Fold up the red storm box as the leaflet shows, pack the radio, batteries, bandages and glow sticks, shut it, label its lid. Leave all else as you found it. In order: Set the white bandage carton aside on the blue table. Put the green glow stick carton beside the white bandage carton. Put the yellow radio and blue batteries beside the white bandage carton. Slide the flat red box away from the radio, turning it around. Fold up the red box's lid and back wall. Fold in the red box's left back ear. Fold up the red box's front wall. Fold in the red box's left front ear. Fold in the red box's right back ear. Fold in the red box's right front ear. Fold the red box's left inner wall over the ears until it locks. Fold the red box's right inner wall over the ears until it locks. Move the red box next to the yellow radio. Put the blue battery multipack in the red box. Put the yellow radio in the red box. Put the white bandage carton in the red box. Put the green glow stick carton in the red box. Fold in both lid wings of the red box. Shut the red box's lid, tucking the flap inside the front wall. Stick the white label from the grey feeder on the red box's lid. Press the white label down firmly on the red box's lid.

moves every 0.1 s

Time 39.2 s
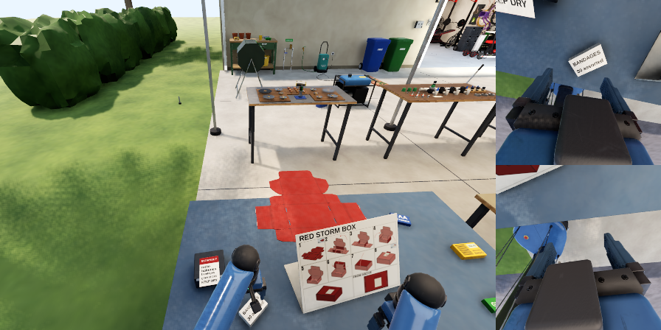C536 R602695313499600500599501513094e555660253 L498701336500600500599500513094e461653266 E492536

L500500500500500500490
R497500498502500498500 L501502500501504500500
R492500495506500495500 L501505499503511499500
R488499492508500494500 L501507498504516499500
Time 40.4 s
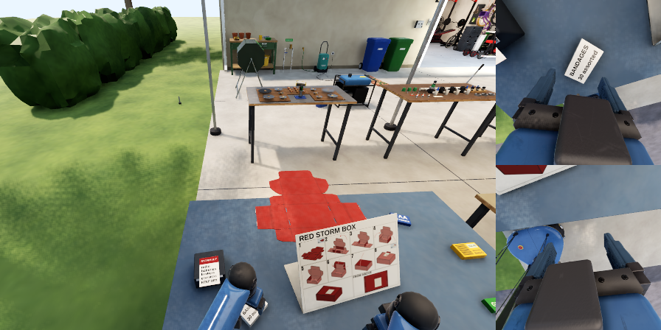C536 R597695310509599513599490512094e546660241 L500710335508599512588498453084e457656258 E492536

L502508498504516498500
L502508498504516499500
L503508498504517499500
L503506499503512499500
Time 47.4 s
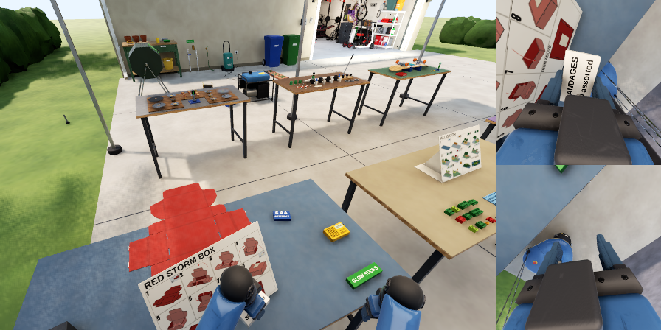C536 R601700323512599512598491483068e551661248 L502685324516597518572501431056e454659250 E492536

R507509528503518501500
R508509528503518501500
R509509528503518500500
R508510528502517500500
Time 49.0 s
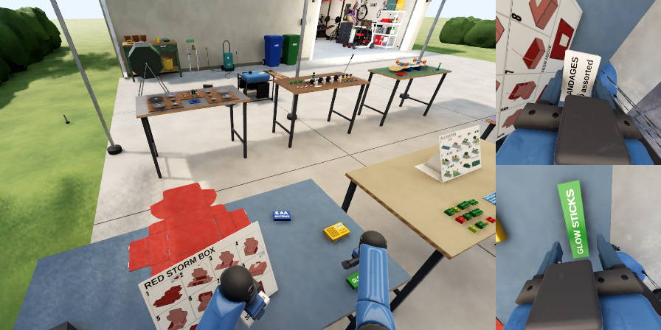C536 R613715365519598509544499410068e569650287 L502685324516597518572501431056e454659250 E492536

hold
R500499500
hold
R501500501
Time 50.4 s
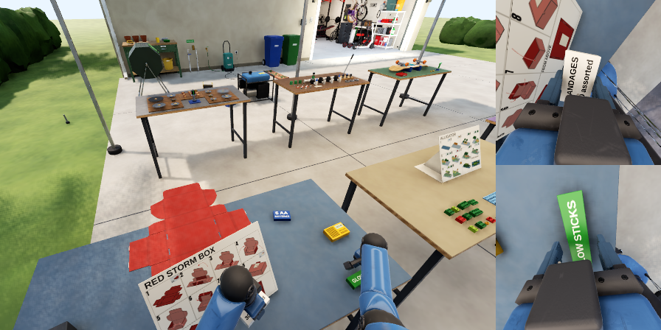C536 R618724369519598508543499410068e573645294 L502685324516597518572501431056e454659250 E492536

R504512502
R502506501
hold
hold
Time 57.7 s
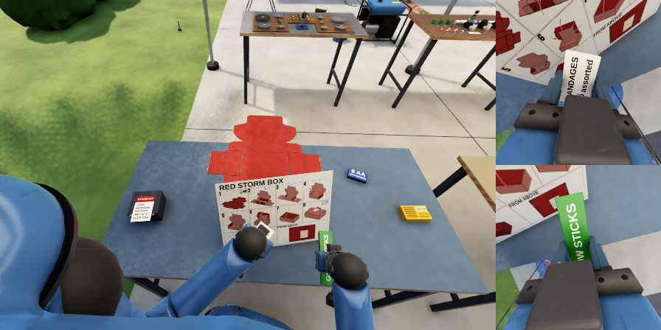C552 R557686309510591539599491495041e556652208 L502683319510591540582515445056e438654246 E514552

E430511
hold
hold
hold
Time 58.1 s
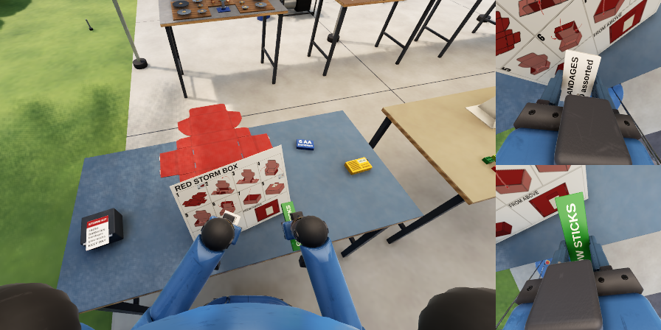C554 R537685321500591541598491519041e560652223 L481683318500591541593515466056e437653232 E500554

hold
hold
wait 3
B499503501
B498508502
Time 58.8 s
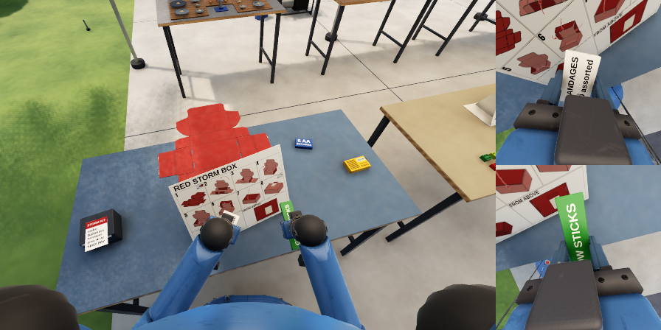C554 R536685321500591540598492519041e560652223 L481683318500591541593515466056e436653232 E500554

B497514504
B496518505
B494522506
B493526507
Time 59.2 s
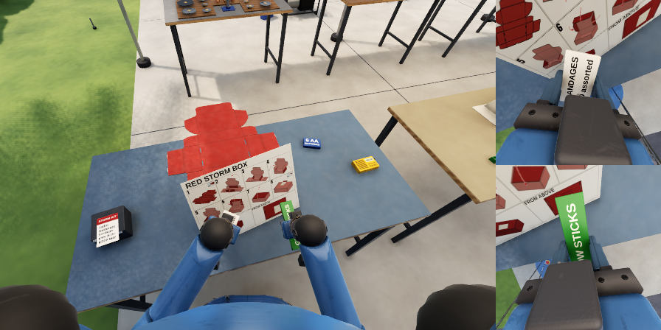C554 R537685321500591540598492519041e562652223 L481683318500591541593515466056e438653232 E500554

B492529508
B491533509
B490536511
B490540512
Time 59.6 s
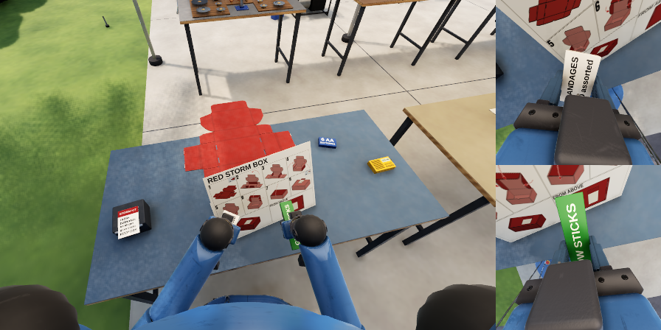C554 R536685321500591541598492519041e562652224 L481683318500591541593515466056e438653233 E500554

B489542512
B488545512
B488547513
B487549514
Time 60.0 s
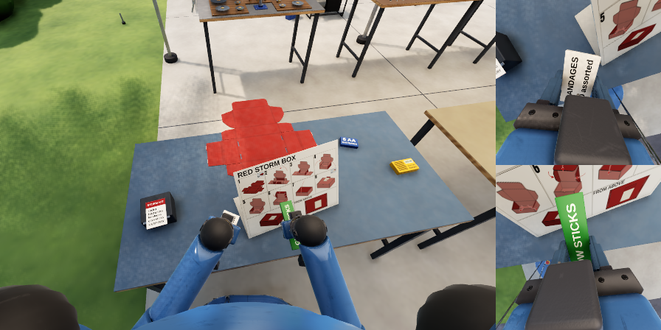C554 R536685321500591541598491519041e563652224 L481683318500591541593515466056e439653233 E500554

B487550515
B486551515
B486552515
B486553515
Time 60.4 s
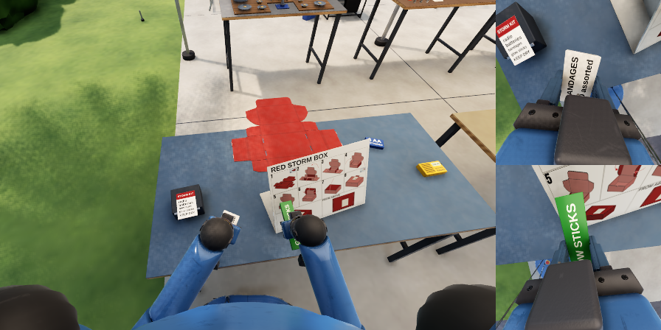C554 R537685321500591541598491519041e563652224 L481683318500591541593515466056e440653233 E500554

B486552515
B486552514
B487551514
B487550514
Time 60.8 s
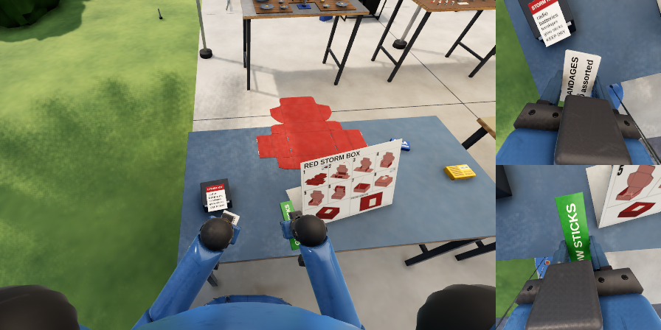C554 R537685321500591541598491519041e563652224 L481683318500591541593515466056e439653233 E500554

B487548514
B488546513
B489543512
B489541512
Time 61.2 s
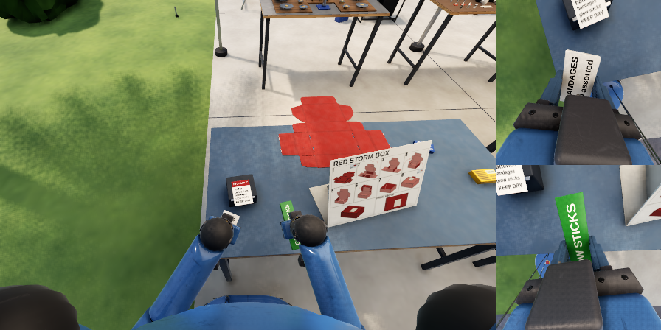C554 R537685321500591541598491519041e563652224 L481683318500591541593515466056e439653233 E500554

B490538511
B491535510
B492531509
B492528508
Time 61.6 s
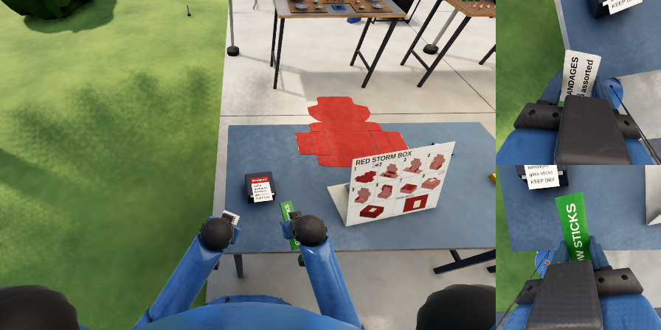C554 R537685321500591541598491519041e562652224 L481683318500591541593515466056e439653232 E500554

B494524507
B495519505
B496515504
B497511503
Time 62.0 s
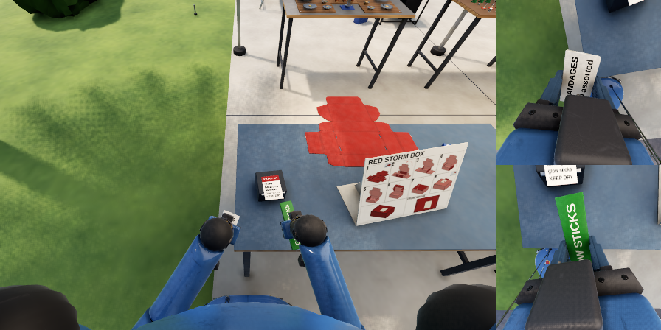C554 R537685321500591541598491519041e561652224 L481683318500591541593515466056e438653232 E500554

B499506502
B500502500
B500503496
B500507489
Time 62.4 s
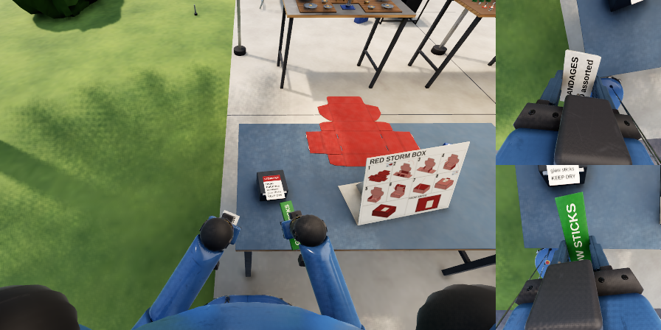C554 R536685321500591540598492519041e560652223 L481683318500591541593515466056e436653231 E500554

B500512482
B500517475
B500521469
B501525463
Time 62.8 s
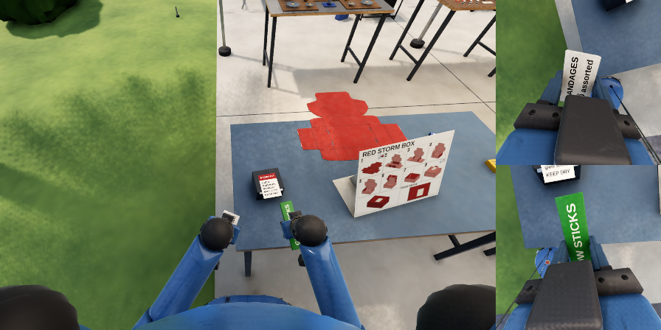C554 R537685321500591541598491519041e561652224 L481683318500591541593515466056e438653231 E500554

B501529457
B502532451
B502536445
B502539441
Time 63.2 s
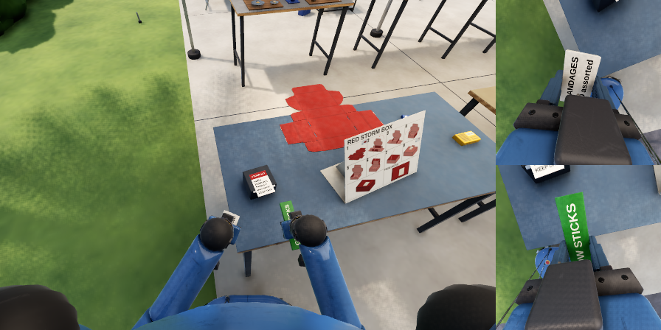C554 R536685321500591541598492519041e562652225 L481683318500591541593515466056e438653230 E500554

B502542436
B503545432
B504547428
B504549425
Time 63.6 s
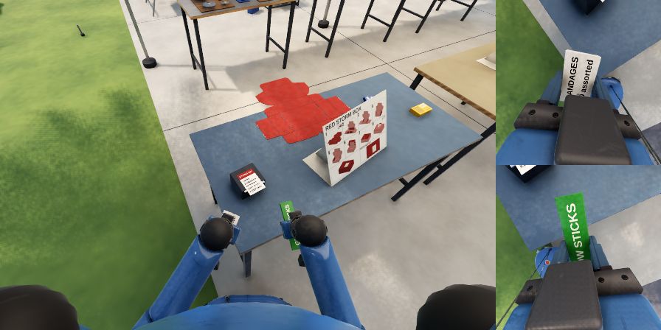C554 R536685321500591541598491519041e563652226 L481682318500591541593515466056e439653231 E500554

B504550422
B504552420
B504553419
B504554418
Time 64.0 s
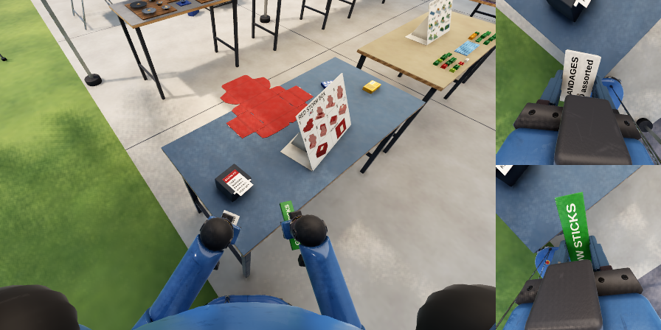C554 R536685321500591541598492519041e563652226 L481682318500591541593515466056e439653230 E500554

B504555417
B504555417
B504554417
B504553418
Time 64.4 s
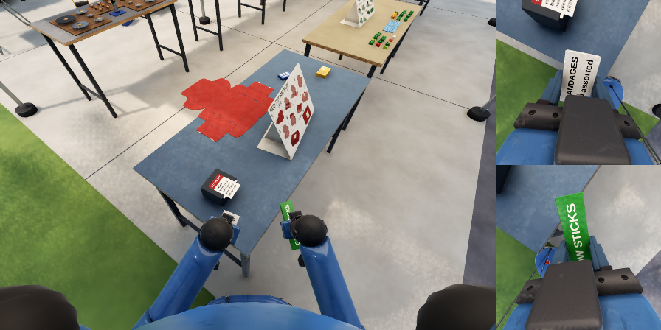C554 R537685321500591541598491519041e563652226 L481683318500591541593515466056e440653230 E500554

B504551421
B504550424
B504548426
B503546429
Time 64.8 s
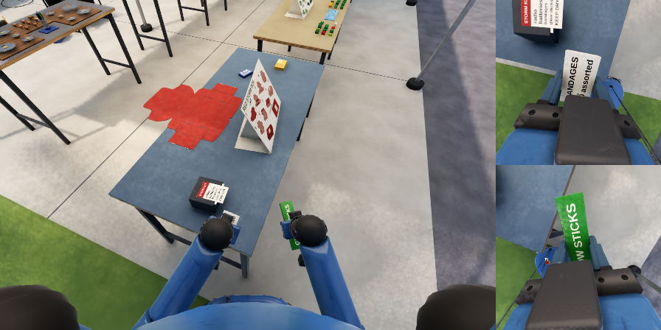C554 R537685321500591541598491519041e563652225 L481683318500591541593515466056e439653230 E500554

B502544433
B502541438
B502537442
B502534447
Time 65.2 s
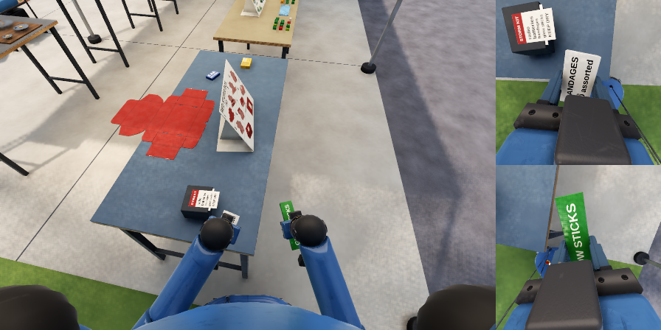C554 R537685321500591541598491519041e563652225 L481683318500591541593515466056e439653231 E500554

B501531453
B501527459
B501523465
B501519471
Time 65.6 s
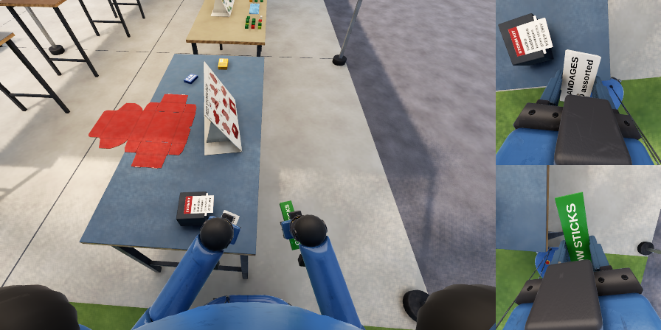C554 R537685321500591541598491519041e562652224 L481683318500591541593515466056e438653231 E500554

B500515477
B500510484
B500505492
B500502498
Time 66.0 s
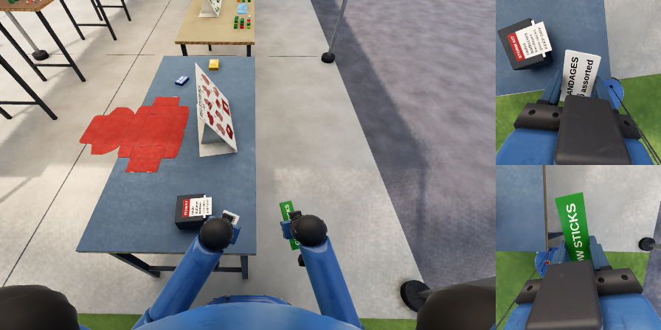C554 R537685321500591541598491519041e561652223 L481683318500591541593515466056e437653232 E500554

B500504500
B500509500
B500514500
B500519500
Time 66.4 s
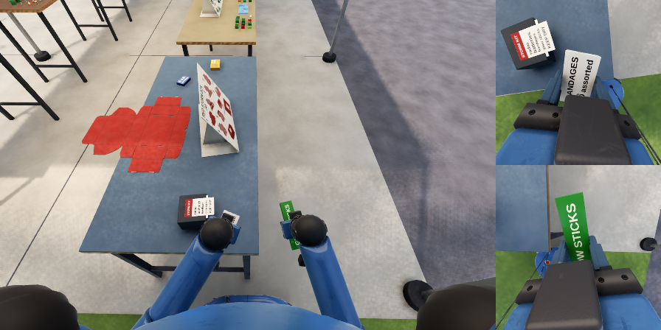C554 R536685321500591541598492519041e560652223 L480683318500591541593515466056e436653232 E500554

B500524500
B500529500
B500533500
B500536500
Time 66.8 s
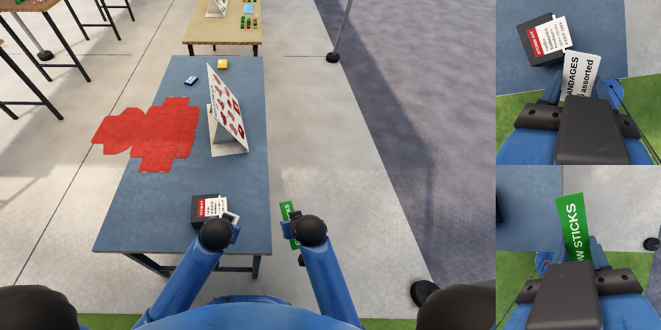C554 R536685321500591541598492519041e562652223 L481683318500591541593515466056e438653232 E500554

B500540500
B500544500
B500547500
B500550500
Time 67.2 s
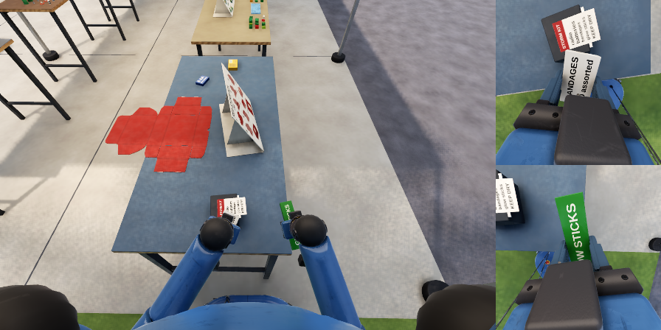C554 R536685321500591541598492519041e563652223 L481683318500591541593515466056e439653232 E500554

B500553500
B500556500
B500557500
B500558500
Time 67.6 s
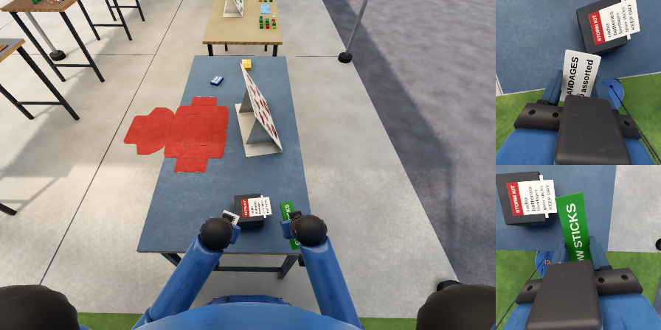C554 R536685321500591541598491519041e563652223 L481683318500591541593515466056e440653232 E500554

B500560500
B500561500
B500560500
B500560500
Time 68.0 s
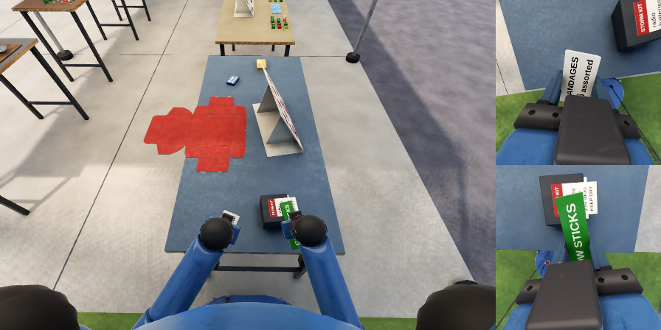C554 R537685321500591541598491519041e564652223 L481683318500591541593515466056e440653232 E500554

B500560499
B500559499
B500557500
B500556501
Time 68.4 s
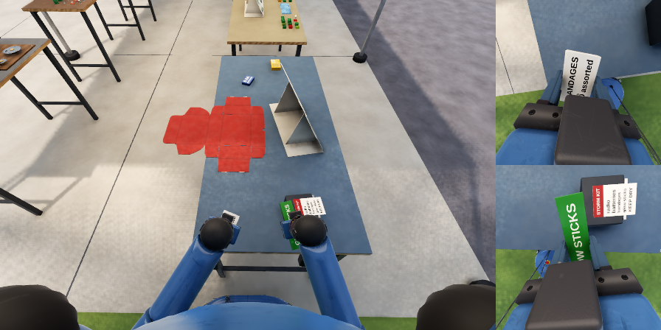C554 R537685321500591541598491519041e563652223 L481683318500591541593515466056e440653232 E500554

B500554500
B500551500
B500547500
B500544500
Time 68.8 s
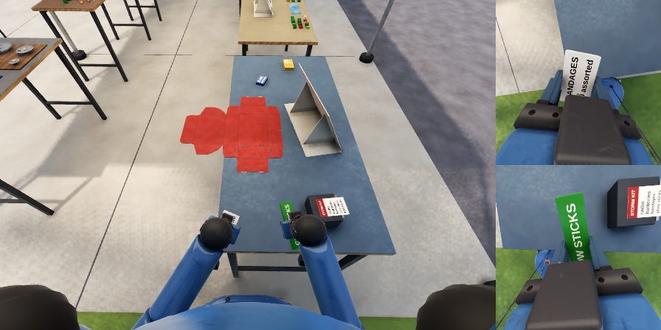C554 R537685321500591541598491519041e563652223 L481683318500591541593515466056e440653232 E500554

B500541500
B500537500
B500533500
B500528500
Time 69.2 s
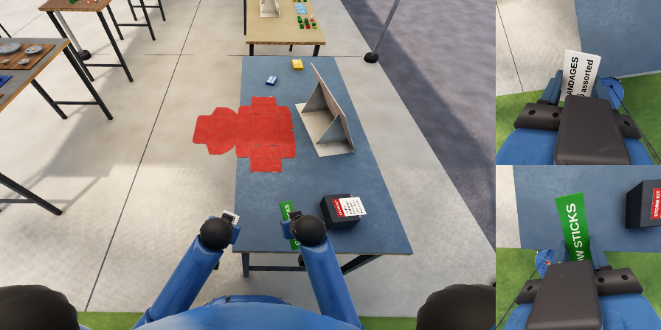C554 R537685321500591541598491519041e562652223 L481683318500591541593515466056e439653232 E500554

B500524500
B500519500
B500514500
B500509500
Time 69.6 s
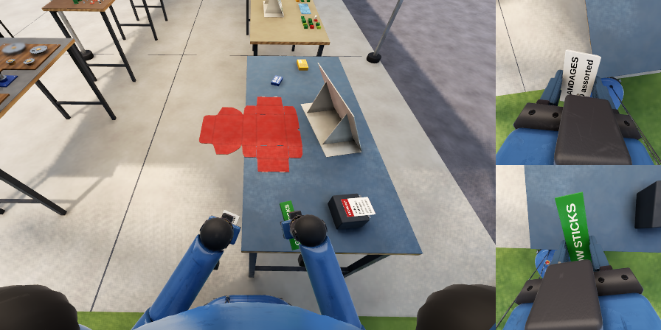C554 R537685321500591541598491519041e561652223 L481683318500591541593515466056e438653232 E500554

B500505500
B500503497
B500505492
B500510486
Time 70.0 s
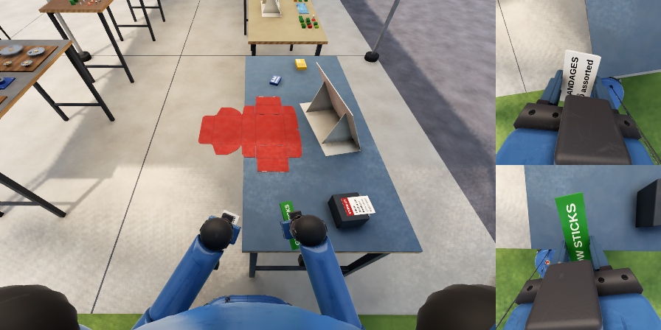C554 R536685321500591541598492519041e560652224 L481683318500591541593515466056e436653231 E500554

B501516479
B501521472
B501526466
B501530460
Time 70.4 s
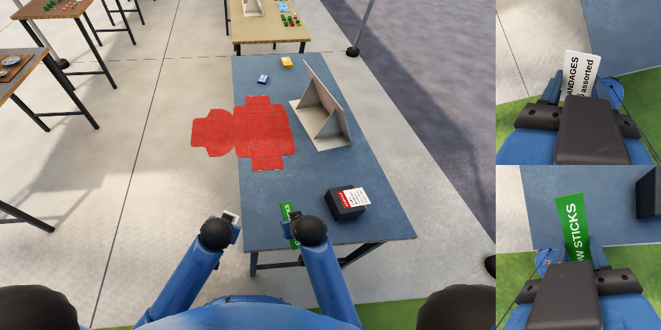C554 R536685321500591541598492519041e562652224 L481683318500591541593515466056e438653231 E500554

B502533454
B503537449
B503541444
B504545439
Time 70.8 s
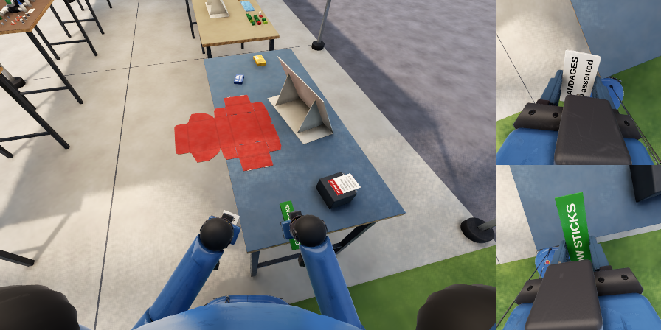C554 R536685321500591541598492519041e562652225 L481683318500591541593515466056e438653230 E500554

B504548434
B505551430
B505553426
B505555424
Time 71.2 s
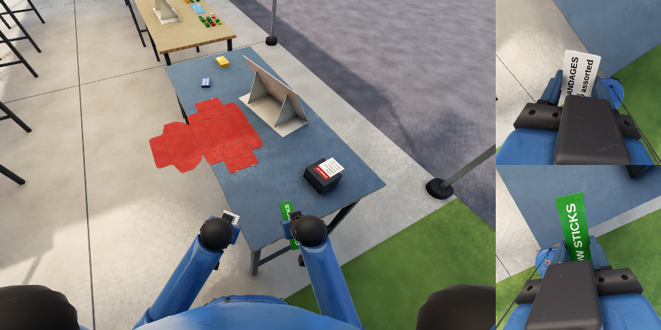C554 R537685321500591541598491519041e563652226 L481682318500591541593515466056e439653230 E500554

B505557422
B506558420
B506559418
B506560417
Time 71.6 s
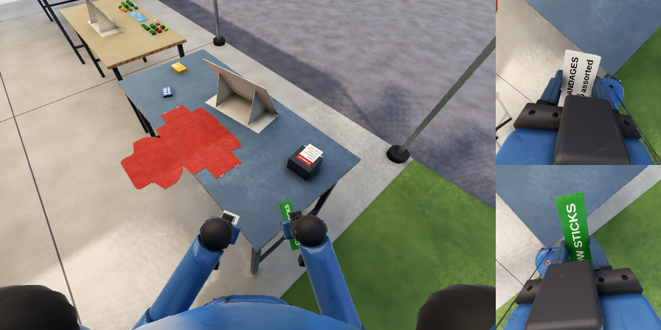C554 R537685321500591541598491519041e563652226 L481682318500591541593515466056e440653230 E500554

B506561416
B506560417
B506559418
B506558419
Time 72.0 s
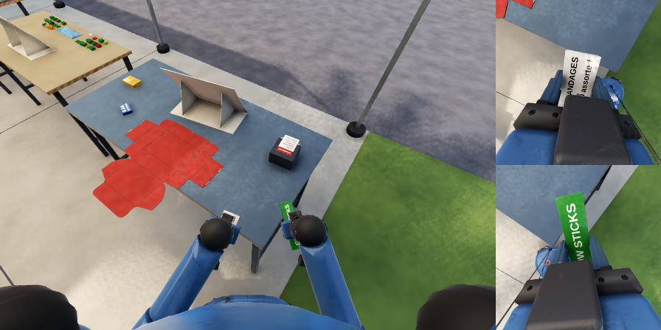C554 R537685321500591541598491519041e564652226 L481682318500591541593515466056e440653230 E500554

B505557421
B505555424
B505553427
B504551430
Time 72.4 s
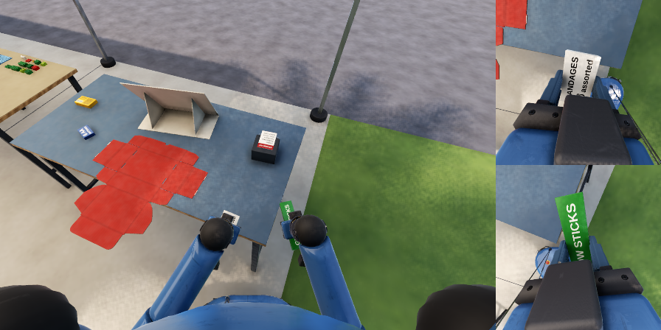C554 R537685321500591541598491519041e563652225 L481683318500591541593515466056e439653231 E500554

B504548434
B504545438
B503541443
B502537448
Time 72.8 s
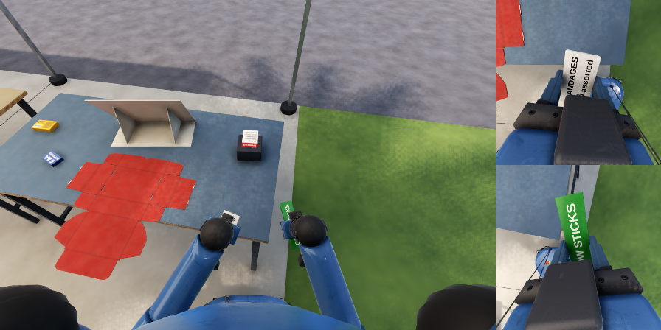C554 R537685321500591541598491519041e563652225 L481683318500591541593515466056e439653231 E500554

B502533454
B502529460
B501525466
B501520472
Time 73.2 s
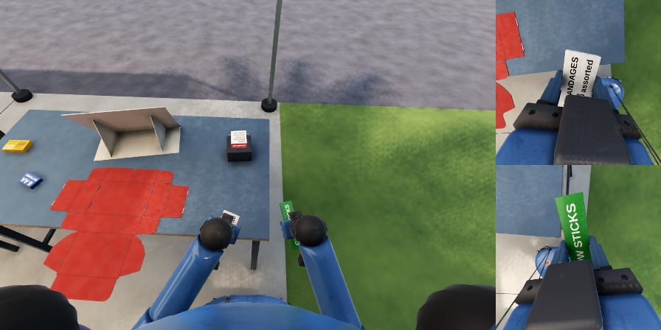C554 R537685321500591541598491519041e562652224 L481683318500591541593515466056e438653231 E500554

B500516478
B500511485
B500506492
hold
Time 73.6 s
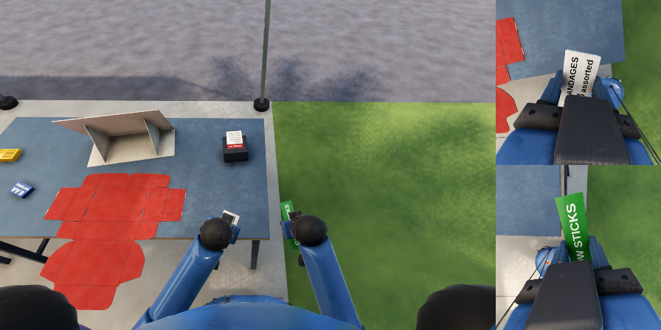C554 R537685321500591541598491519041e561652224 L481683318500591541593515466056e437653232 E500554

hold
R490493516498502501500 L496492514497497499500
R477487532496504501500 L490486528494495497500
R471489540495505501500 L486494537491493496500
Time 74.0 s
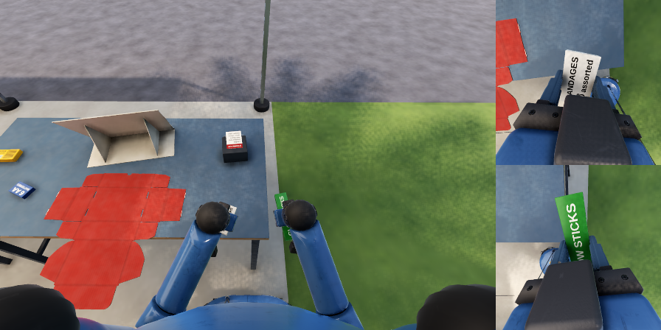C554 R530682330501593537599493515041e556654235 L478679326501593536595510470056e441654238 E500554

R471496541495505502500 L485507540491492497500
R471501540495505502500 L486520535492493497500
R472505537495505502500 L490530527494495497500
R473511535495505502500 L493540519496496498500
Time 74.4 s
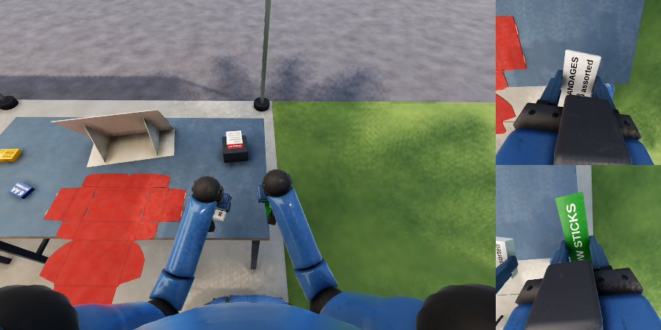C554 R518683347501596529600496508041e548653257 L473690340503597524598502479056e448654251 E500554

R475517533496504502500 L494546514497497499500
R477526531497503502500 L495549513498498499500
R480534527497503502500 L496548511498498499500
R484540523497503501500 L499542506
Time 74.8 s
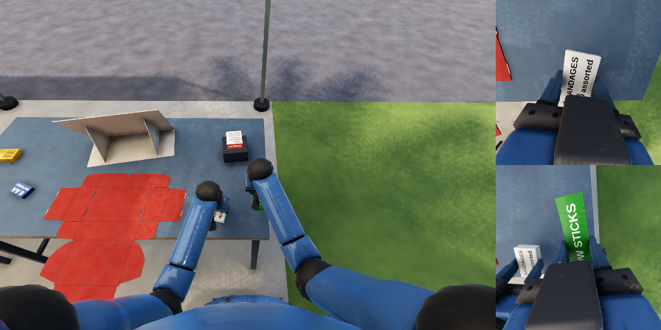C554 R508696360501597523600499503041e541649273 L471711346503598520598500482056e449654256 E500554

R487541519498502501500 L500534501
R489537515499502501500 L500524498
R491531511499502501500 L500514498
R495530506 L500507498
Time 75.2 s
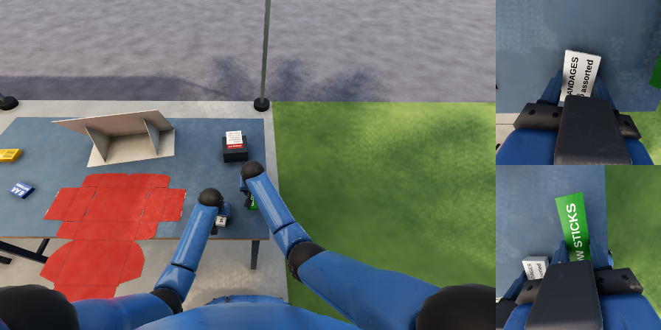C554 R503712367501598520600500499041e536645282 L471720346503598521598500482056e449653257 E500554

R499530501
R501524499
R501516499
R500507500
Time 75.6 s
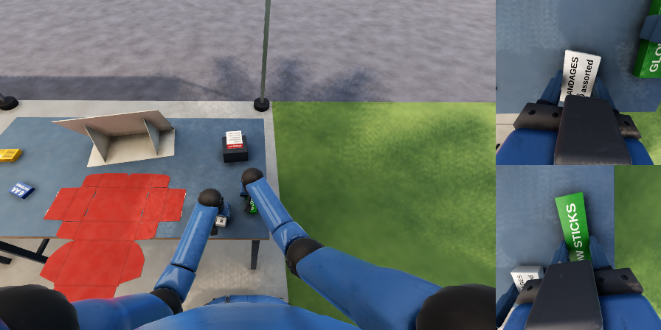C554 R503721367500598520600500499041e535643284 L471720346503598521598500482056e449653257 E500554

hold
R500500500 L500500500
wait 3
R500500499500500500540 L500500500500500500536
R500500499500500500540
R500500500500500500540
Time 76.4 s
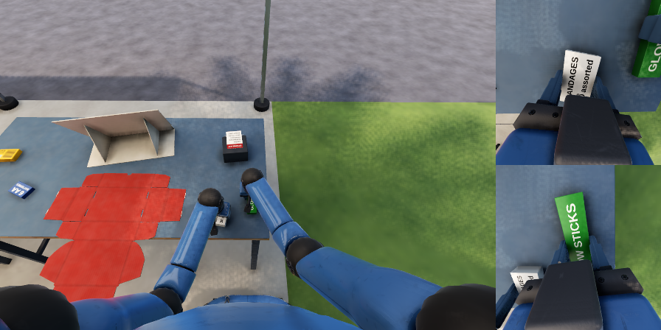C554 R503721367500598521600500499041e535643284 L471720346504598520598500482056e449653257 E500554

R500500500500500500540
R500500500500500500540
R500500500500500500540
R500500500500500500540
